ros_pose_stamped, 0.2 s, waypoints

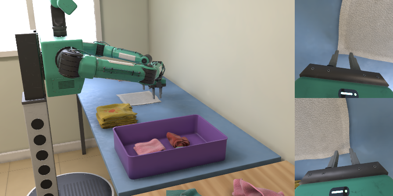R 644 96 37, -1 0 -100, 100 -1 -1, 35. L 646 311 36, 0 0 -100, -100 0 0, 35. Base. Camera -58 -1732 740, 31 89 -34, 94 -33 -2
right_pose: {position: {x: 0.6443, y: 0.0965, z: 0.0371}, orientation: {x: -0.710, y: -0.704, z: 0.002, w: 0.002}}
right_gripper: {position: 0.0355}
left_pose: {position: {x: 0.6462, y: 0.3115, z: 0.0360}, orientation: {x: 0.707, y: -0.707, z: -0.001, w: 0.001}}
left_gripper: {position: 0.0345}
base: {forward: 0.0000, left: 0.0000, turn_left: 0.000}

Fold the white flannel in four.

right_pose: {position: {x: 0.6441, y: 0.0950, z: 0.0330}, orientation: {x: -0.710, y: -0.704, z: 0.001, w: 0.002}}
left_pose: {position: {x: 0.6465, y: 0.3109, z: 0.0322}, orientation: {x: 0.707, y: -0.707, z: -0.001, w: 0.001}}
base: {forward: 0.0000, left: -0.0001, turn_left: 0.000}
